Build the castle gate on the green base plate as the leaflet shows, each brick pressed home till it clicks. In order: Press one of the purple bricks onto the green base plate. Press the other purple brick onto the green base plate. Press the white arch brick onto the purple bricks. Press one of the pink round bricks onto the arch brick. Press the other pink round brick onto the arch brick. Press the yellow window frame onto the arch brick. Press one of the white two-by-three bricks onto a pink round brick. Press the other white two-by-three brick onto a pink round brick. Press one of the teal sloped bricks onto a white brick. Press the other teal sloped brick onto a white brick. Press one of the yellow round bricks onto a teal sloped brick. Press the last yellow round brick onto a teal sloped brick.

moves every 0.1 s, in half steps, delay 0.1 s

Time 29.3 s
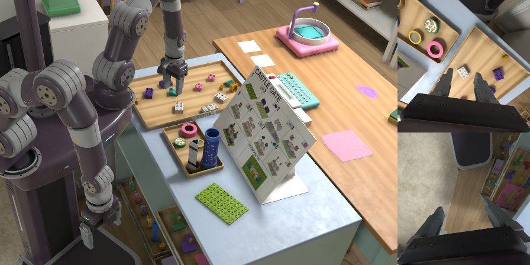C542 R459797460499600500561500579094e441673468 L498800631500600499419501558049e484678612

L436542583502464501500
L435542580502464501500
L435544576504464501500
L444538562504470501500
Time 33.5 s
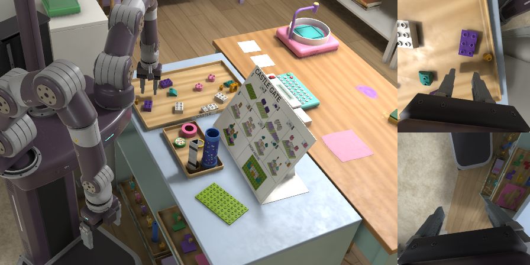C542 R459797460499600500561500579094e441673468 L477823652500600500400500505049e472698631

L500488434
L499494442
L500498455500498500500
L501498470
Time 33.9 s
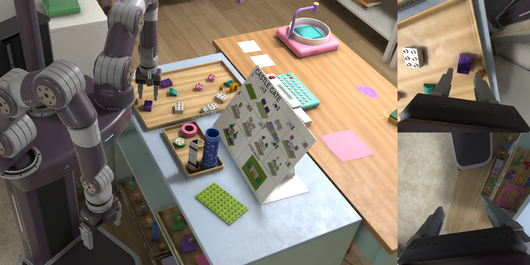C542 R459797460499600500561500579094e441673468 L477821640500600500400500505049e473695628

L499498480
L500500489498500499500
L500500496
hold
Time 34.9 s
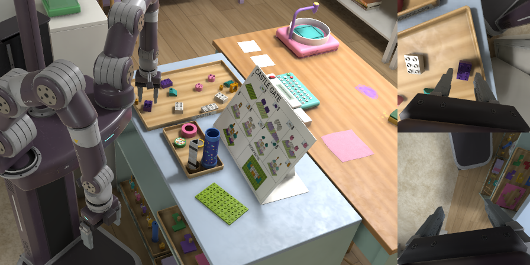C542 R459797460499600500561500579094e441673468 L477821637500600499400500504049e474695628

L498526499
Re501500498 L500522500e500524500
Re501500496 L501516498e499518497
L498508499
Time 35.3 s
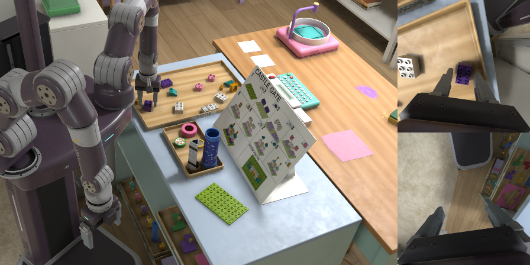C542 R459797460499600500561500579094e442673468 L477827637500600499400500505049e474701629

L498502499
L499500497500500500500
hold
L501498498500500500460
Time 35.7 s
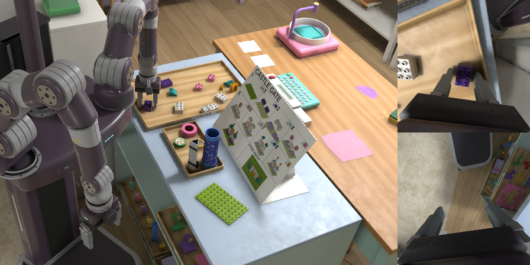C542 R459797460499600500561500579094e442673468 L476828637500600500400500505049e474701628

L500498500500500500460
L498498499500500500468
hold
hold
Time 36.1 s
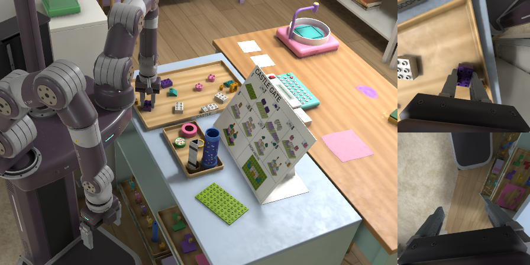C542 R459797460499600500561500579094e442673468 L476828637500600499400500505030e474701628

hold
L501476498
Re499500502 L501450498e499452491
Re499500504 L501426498e496432481
L503410497
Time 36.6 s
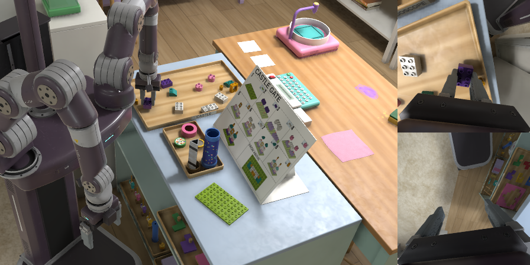C542 R459797460499600500561500579094e441673468 L477821637500600500400500505030e473692626

L514400492500496500500
L524398488498494499500
L534400479497492501500
L542406469497490501500
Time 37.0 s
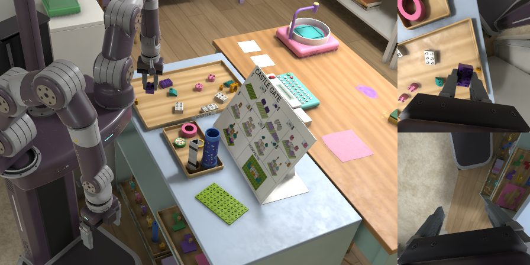C542 R459797460499600500561500579094e441673468 L481799636500600500400500502030e473674612

L547414456498488499500
L551422444498486499500
L553432434498484499500
L556442425498482499500
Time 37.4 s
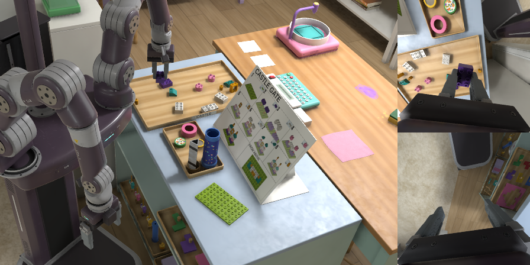C542 R459797460499600500561500579094e441673468 L491781626499600501400499493030e474662594

L557452419496482499500
L554460414497482497500
L554470409497480497500
L553478407496480499500
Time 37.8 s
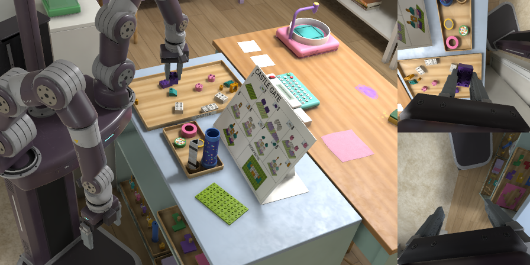C542 R459797460499600500561500579094e441673468 L504772609500600501402500479030e474657579

L550486403496480499500
L548494401496480499500
L547500400496480499500
L546508402497480497500
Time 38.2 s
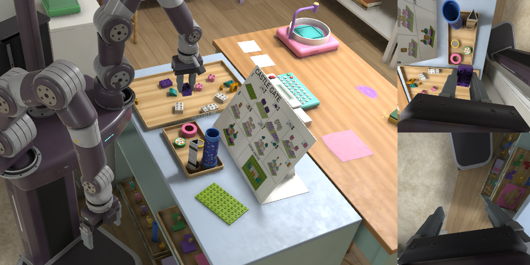C542 R459797460499600500561500579094e441673468 L515769588499600501407500464030e477656571

L544516401497478497500
L542522400496478499500
L541528402496480499500
L539536403496482499500
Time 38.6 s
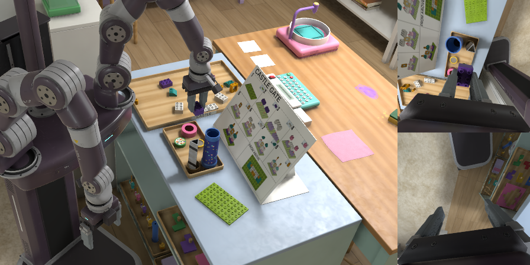C542 R459797460499600500561500579094e441673468 L524774567499600501413500450030e486659564

L537544407496482499500
L536550411496482499500
L532558416496482499500
L530566421497484497500
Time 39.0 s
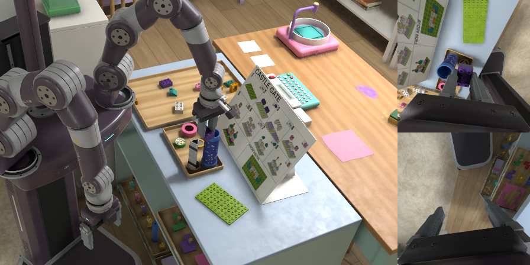C542 R459797460499600500561500579094e441673468 L533784547499600501421500439030e499668553

L527576429497486497500
L523582438498488499500
L519588450498488499500
L516594459499490497500
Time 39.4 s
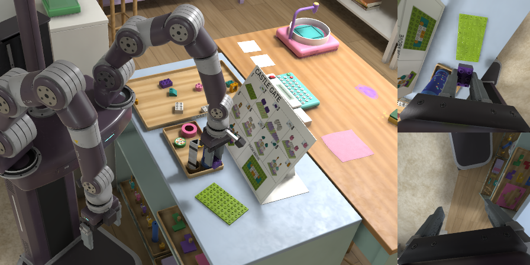C542 R459797460499600500561500579094e441673468 L539801533499600501427500431030e512683542

L511588472
L506574483497498497500
L501558492
L499542497499498497500
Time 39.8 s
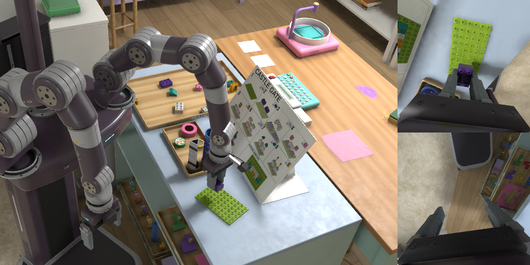C542 R459797460499600500561500579094e441673468 L541818528500600500430500429030e518695538

L498526499
L498514499500500500500
hold
hold
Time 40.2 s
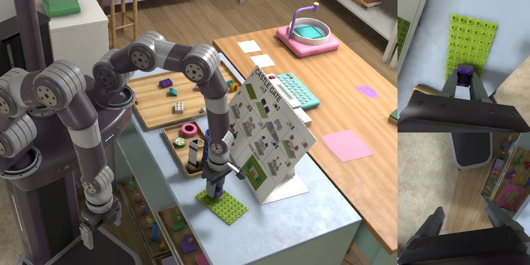C542 R459797460499600500561500579094e441673468 L541825527500600500430500428030e520701536

hold
hold
hold
L497498501
hold
L497498501
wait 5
L497500501
L495502502
L494504504
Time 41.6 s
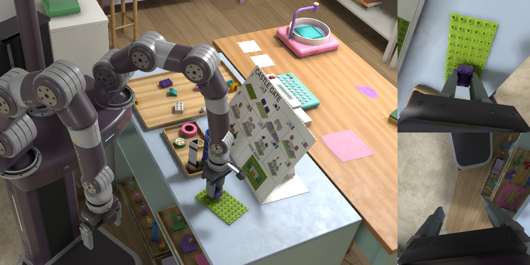C542 R459797460499600500561500579094e441673468 L541825527500600500430500428030e520701536

L495506502
L496508500
L497508501
L497510501
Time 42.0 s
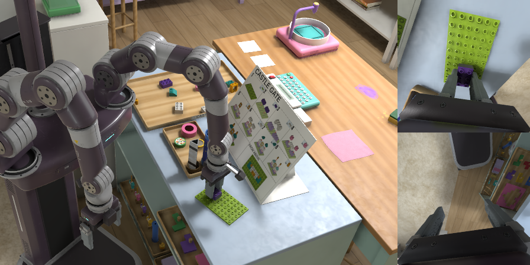C542 R459797460499600500561500579094e441673468 L540827528500600500430500428030e521702536

L498512499
L498516499
L497516501
L497514501
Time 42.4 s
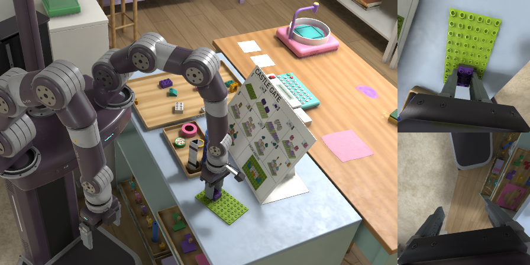C542 R459797460499600500561500579094e441673468 L540828528500600500430500428031e521704536

L497516501
hold
hold
L500500500
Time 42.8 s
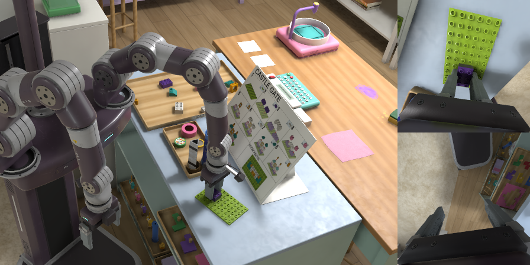C542 R458797460499600500561500579094e442673468 L540828528501600500430500428031e521704536

L497500501
hold
L496500500500500500518
hold
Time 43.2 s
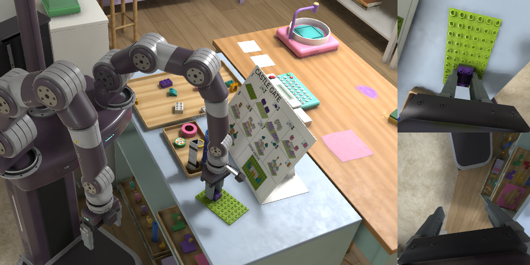C542 R459797460499600500561500579094e441673468 L540828528500600500430500428033e521703536

hold
hold
hold
hold
L497474501
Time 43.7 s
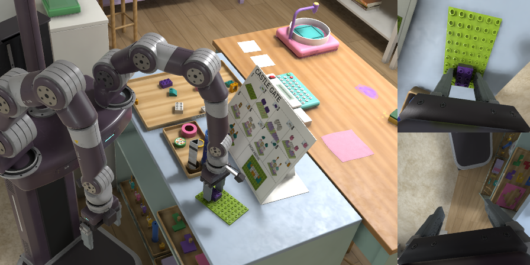C542 R459797460499600500561500579094e441673468 L540828528500600500430500428048e521703536

L497448501
L493424502
L487408506500502500500
L479400516500508500500
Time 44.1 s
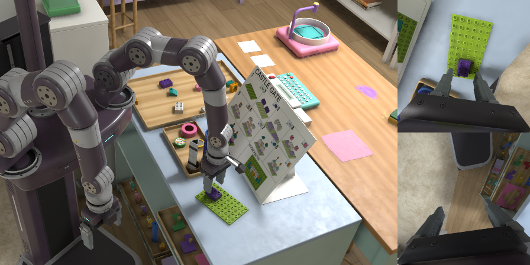C542 R459797460499600500561500579094e441673468 L539816528501600500430500428048e518695538

L471398525502510501500
L464404540501514503500
L458412555501518503500
L457426569501522503500
